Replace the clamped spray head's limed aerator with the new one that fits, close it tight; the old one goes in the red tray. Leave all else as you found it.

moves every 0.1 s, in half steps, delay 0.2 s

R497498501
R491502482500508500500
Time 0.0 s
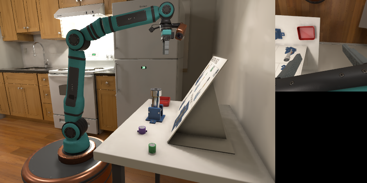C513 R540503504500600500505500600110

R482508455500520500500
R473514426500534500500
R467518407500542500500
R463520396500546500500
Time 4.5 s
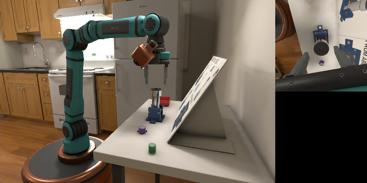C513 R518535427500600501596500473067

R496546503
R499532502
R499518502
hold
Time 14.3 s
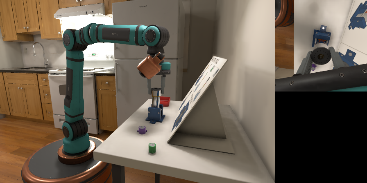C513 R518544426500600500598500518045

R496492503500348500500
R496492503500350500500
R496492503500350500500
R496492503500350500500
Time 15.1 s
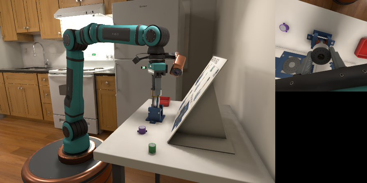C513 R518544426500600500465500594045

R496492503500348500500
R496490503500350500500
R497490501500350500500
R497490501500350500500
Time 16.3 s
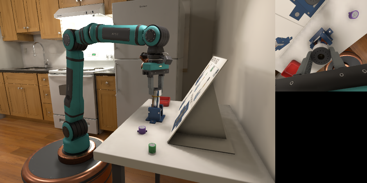C513 R518543426500600500423500436045

R499490502500500500510
R499490502500500500509
hold
hold
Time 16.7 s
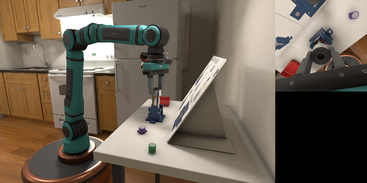C513 R518542426500600500423500436054

R496500503500508500500
R496500503500546500500
R496498503500590500500
R499498502500624500500
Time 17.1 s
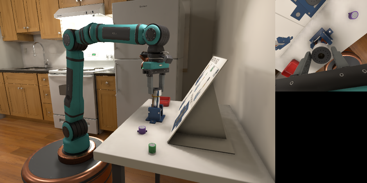C513 R518542427500600500419500441054

R499498502500640500500
R499498502501648498500
R496498503501650498500
R496498503498650499500
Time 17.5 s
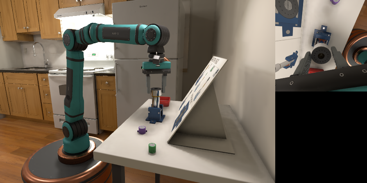C513 R518543426500600500400500497054

R496498503500650500500
R499498502500650500500
R499498502500652500500
R499498502498650499500
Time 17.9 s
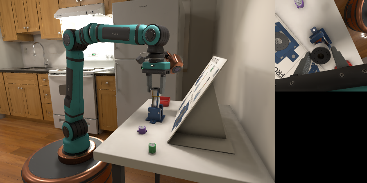C513 R518543427500600501437499578054

R499498502498650499500
R498496504498650499500
R499496502500650500500
R499496502500650500500
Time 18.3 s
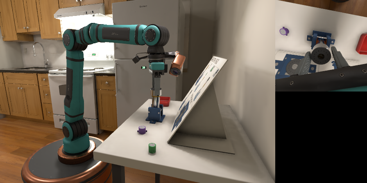C513 R518543426500600500515500599054

R497498501500650500500
R496498503500652500500
R496498503500652500500
R499498502500650500500
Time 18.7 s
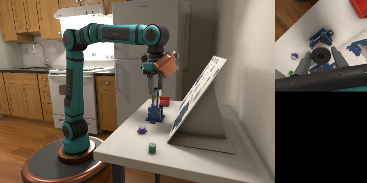C513 R518543426500600500583499556054

R499498502500650500500
R499498502500650500500
R499498502502650501500
R499498502502650501500
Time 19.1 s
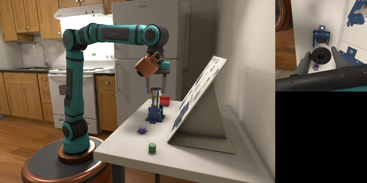C513 R518543426501600500597499478054

R499498502502650501500
R496498503499650502500
R496498503500650500500
R498498504500650500500
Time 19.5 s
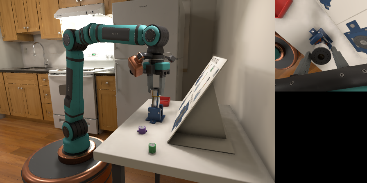C513 R518543426501600500559500419054

R499498502500644500500
R499496502502606501500
hold
hold
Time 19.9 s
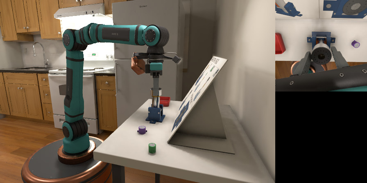C513 R518543427500600500476500403054

R497498501500508500460
R497498501500502500460
R497498501500502500460
R498498504500500500490
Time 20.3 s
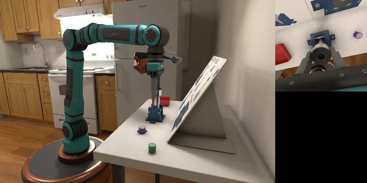C513 R518543426500600500466500406045

R498498504500492500490
R498498504500454500490
R498498504500410500500
R498496504500376500500
R499496502500360500500
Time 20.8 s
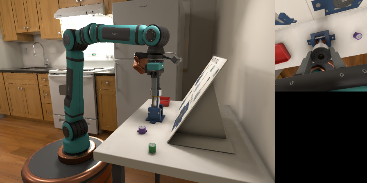C513 R518543426500600500471500404045

R498496504500352500500
R498496504501350498500
R498496504501350498500
R498496504501350498500
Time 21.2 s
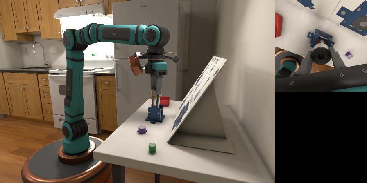C513 R518543426500600500540500409045

R498496504501348498500
R498496504500348500500
R498496504500350500500
R498494504500350500500
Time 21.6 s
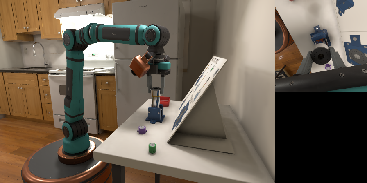C513 R518543426500600500597500477045

R498494504500350500500
R498494504500348500500
R498494504500348500500
R496494503500350500500
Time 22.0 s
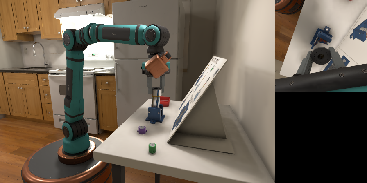C513 R518543426500600500588500547045

R496494503500350500500
R496494503500350500500
R496494503500350500500
R498494504500350500500
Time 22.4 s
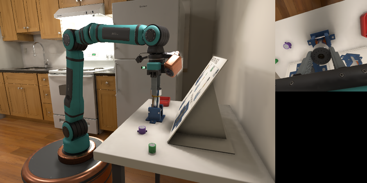C513 R518543426500600500525500597045

R498494504500348500500
R498492504500348500500
R498492504500348500500
R496492503500350500500
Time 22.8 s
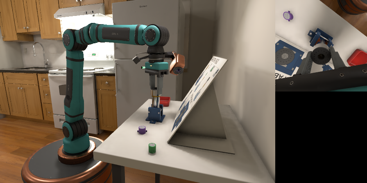C513 R518543426500600500438500578045

R496492503500350500500
R496492503500350500500
R496492503500350500500
R498492504500356500500
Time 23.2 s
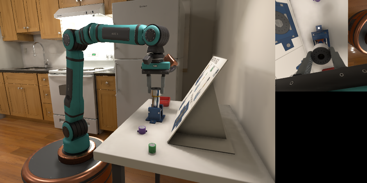C513 R518543426500600500402500518045

R498492504500394500500
hold
hold
hold
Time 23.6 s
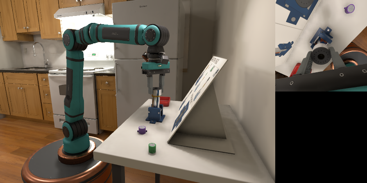C513 R518543426500600500419500441045

hold
hold
R498492504500500500510
R498492504500500500509
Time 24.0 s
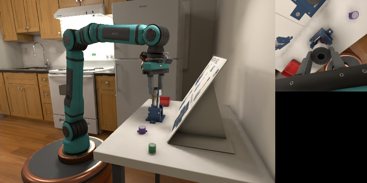C513 R518543426500600500423500436045

hold
hold
R498498499500508500500
R497498501500546500500
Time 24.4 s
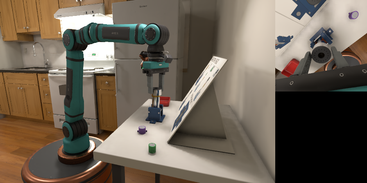C513 R518542427500600500423500436054

R497498501500590500500
R497498501500624500500
R499498502500642500500
R498498504500648500500
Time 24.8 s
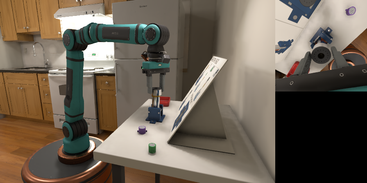C513 R518542427500600500412500452054

R498498504500650500500
R496498503498650499500
R497498501498650499500
R497498501498650499500
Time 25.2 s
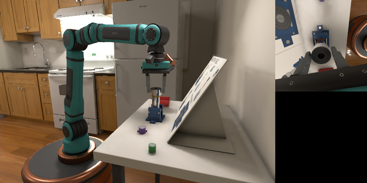C513 R518542427500600501407499537054

R499498502500650500500
R499498502500650500500
R498498504500650500500
R498496504498650499500
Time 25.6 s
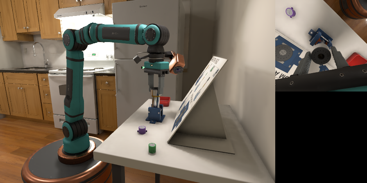C513 R518543426500600500464500593054

R498496504498652499500
R499496502500652500500
R499498502500650500500
R497498501500650500500
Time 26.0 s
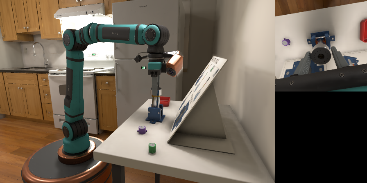C513 R518542427500600500535500594054

R497498501500650500500
R496498503500650500500
R499498502500650500500
R499498502499650502500
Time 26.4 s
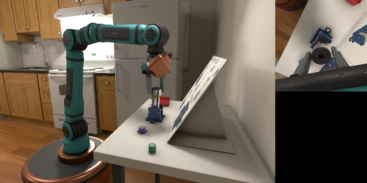C513 R518543426501600500596499529054

R499498502499650502500
R499498502500652500500
R499498502500652500500
R498498504500650500500
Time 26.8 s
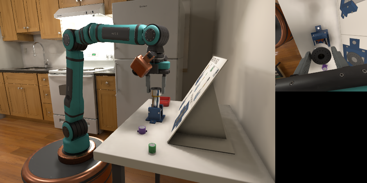C513 R518543426500600500586500449054

R499498502502650501500
R497498501502650501500
R497498501501644498500
R496496503500604500500
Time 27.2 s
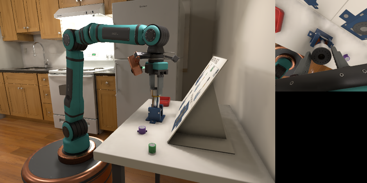C513 R518543427500600500521500402054

R498496504500560500500
hold
R499498502500508500460
R497498501500502500460
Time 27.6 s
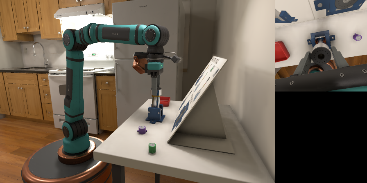C513 R518543427500600500468500405054

R497498501500500500460
R498496504500500500490
R498496504500494500490
R498496504500458500490
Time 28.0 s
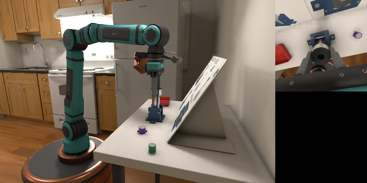C513 R518543426500600500466500406045

R498496504500418500500
R498496504500386500500
R496496503500370500500
R496496503500364500500
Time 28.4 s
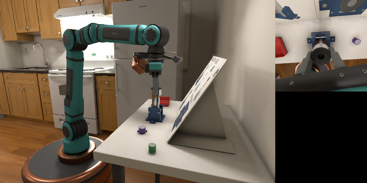C513 R518543426500600500498500400045

R496494503500362500500
R498494504500360500500
R498494504500360500500
R498494504500360500500
